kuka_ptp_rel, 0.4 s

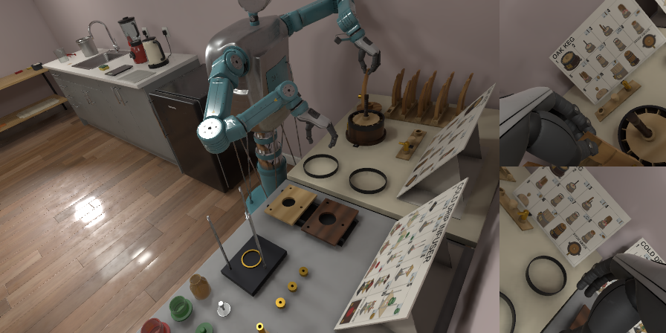R joints 32 65 -34 138 39 -83 57, 412 -271 962, 0 0 -100, 100 0 0, 59, tips 15 10 124, 24 84 125, 6 84 125. L joints 109 51 -102 125 63 -70 71, 470 169 1041, -4 1 -100, -98 17 4, 2, tips 16 -38 123, 24 -55 125, 6 -55 125. Torso joints 326. Base. Camera 745 -1104 1575, -51 62 -60, 85 49 -21

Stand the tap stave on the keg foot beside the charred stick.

R: PTP_REL {A1 -0.07, A2 -0.07, A3 -0.08, A4 -0.06, A5 -0.14, A6 0.04, A7 0.00}
R: GRIP(59.8)
L: PTP_REL {A1 0.51, A2 -7.75, A3 0.30, A4 5.04, A5 -1.52, A6 -5.28, A7 11.93}
L: GRIP(0.0)
